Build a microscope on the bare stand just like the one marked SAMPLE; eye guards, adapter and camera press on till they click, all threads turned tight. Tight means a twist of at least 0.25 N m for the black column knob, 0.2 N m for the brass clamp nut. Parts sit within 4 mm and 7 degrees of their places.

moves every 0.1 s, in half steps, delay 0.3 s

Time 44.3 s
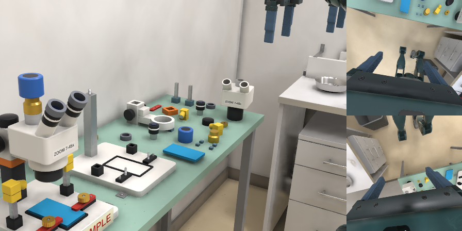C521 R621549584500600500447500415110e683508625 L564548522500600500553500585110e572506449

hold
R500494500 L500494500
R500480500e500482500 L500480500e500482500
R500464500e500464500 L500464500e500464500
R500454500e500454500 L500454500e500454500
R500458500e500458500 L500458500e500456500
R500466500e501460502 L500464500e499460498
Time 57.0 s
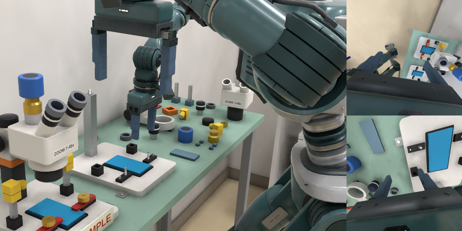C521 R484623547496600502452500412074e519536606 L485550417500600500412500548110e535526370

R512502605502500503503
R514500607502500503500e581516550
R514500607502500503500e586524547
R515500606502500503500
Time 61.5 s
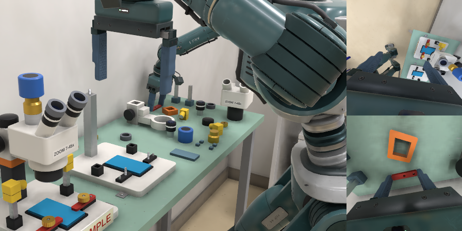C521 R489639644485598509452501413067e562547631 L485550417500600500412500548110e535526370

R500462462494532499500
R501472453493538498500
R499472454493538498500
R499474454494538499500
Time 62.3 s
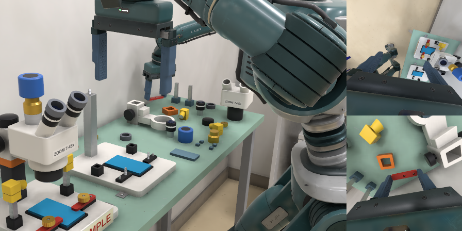C521 R489623629490599508420497440067e565544631 L485550417500600500412500548110e535526370

R500476452494538499500e490492497
R500478452493540498500e492492499
R500482452493540498500
R500490449493540498500
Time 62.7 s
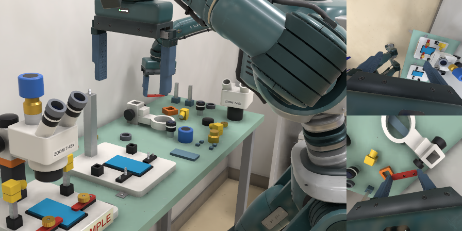C521 R488618619492599506406495465067e563542631 L485550417500600500412500548110e535526370

R499494447496538498500
R499498447498538497500
R499502447498538497500
R499504447496540498500
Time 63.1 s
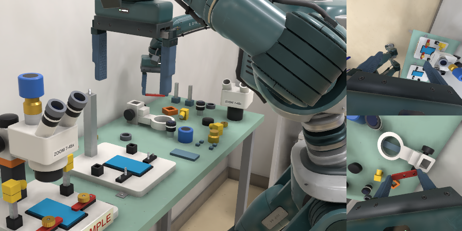C521 R488615608495600504400495494067e560541630 L485550417500600500412500548110e535526370

R499504444496540498500
R500502446496538498500
R499502444498538497500e468488489
R499504447498540497500
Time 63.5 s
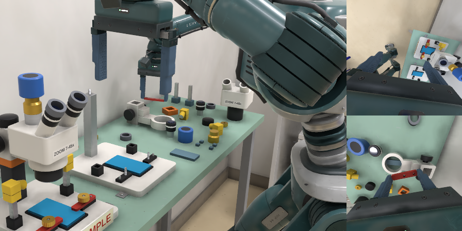C521 R488616597498600503403497523067e554540629 L485550417500600500412500548110e535526370

R498504446498540497500
R499504447499540496500
R500504446499540496500
R500504446499540496500
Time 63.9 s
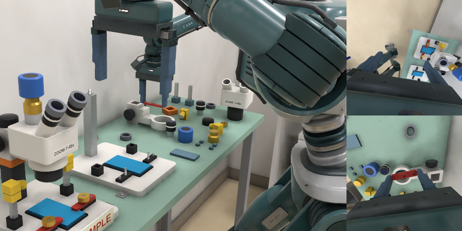C521 R488616585500600501413500549067e547539626 L485550417500600500412500548110e535526370

R499502447502538496500
R499502447502538496500
R500504446502540496500
R500504446501540494500
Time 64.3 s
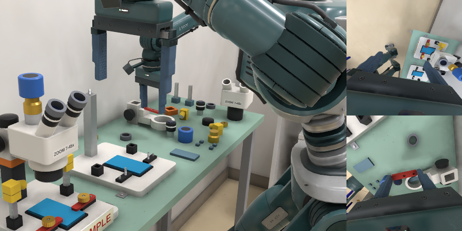C521 R488617574504600501431502572067e539538622 L485550417500600500412500548110e535526370

R499504447501538494500
R499504447500538497500e461496470
R498504446500540497500
R499502444502540496500
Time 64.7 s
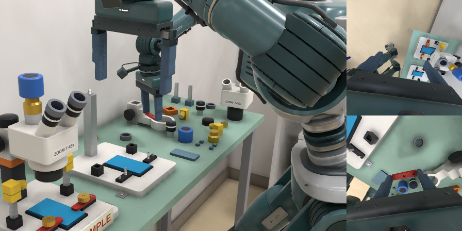C521 R488618562508600500454503589067e530539617 L485550417500600500412500548110e535526370

R500504446501540494500
R499504447501538494500
R499504447502538496500
R499502444502540496500
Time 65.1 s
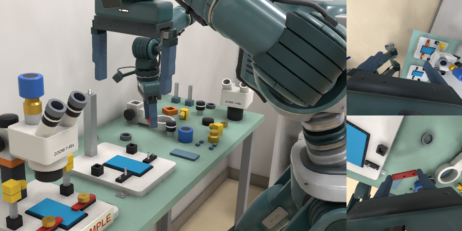C521 R488619550510599499482503598067e522539610 L485550417500600500412500548110e535525370

R499502444500540497500
R499504444500540497500
R498504446501538494500e470502460
R498504446501538494500e472496458
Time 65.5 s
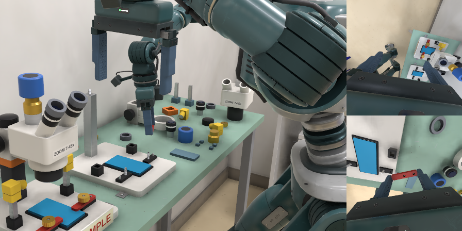C521 R488619539513599496511502599067e516540603 L485550417500600500412500548110e535525370

R497504448502538496500e476504463
R499508460500530497500e482506471
R500512472500520497500e488510482
R500512484500512500500e492510486
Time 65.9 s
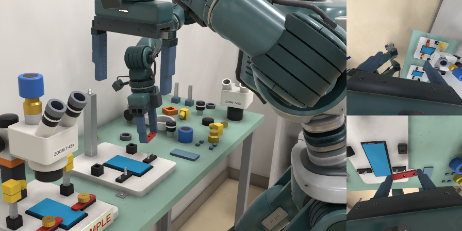C521 R488620527515599493538501592067e510540595 L485550417500600500412500548110e535526370

R499506493500506500500
hold
hold
R500500500
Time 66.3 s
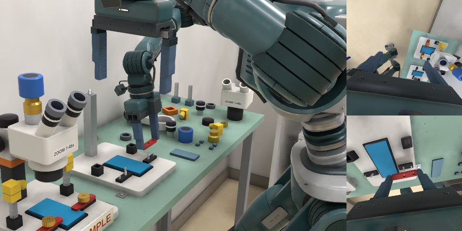C521 R488623523515599492548500588067e508542592 L485550417500600500412500548110e535526370

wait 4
R502514499
R503528498
R502532499
R500524500
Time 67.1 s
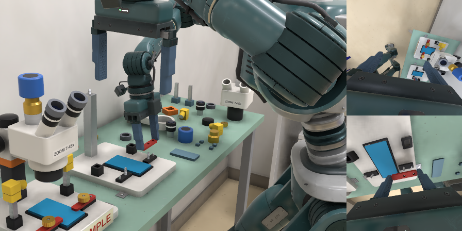C521 R488624523515599492548500588067e508542592 L485550417500600500412500548110e535526370

R500514500
hold
hold
hold
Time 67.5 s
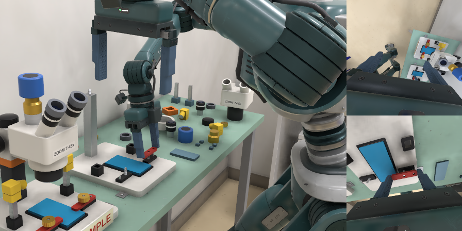C521 R488629523515599492548500588067e508545591 L485550417500600500412500548110e535526370

R500506500
R500514500
R500520500
R500518500
R500510500
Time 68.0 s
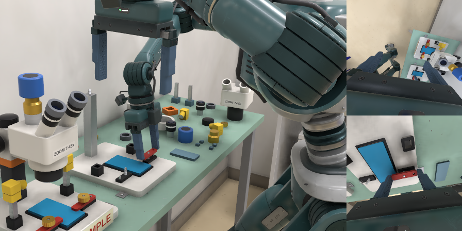C521 R488630523515599492548500588067e508546591 L485550417500600500412500548110e535526370

hold
hold
R500504500500502500511
hold
hold
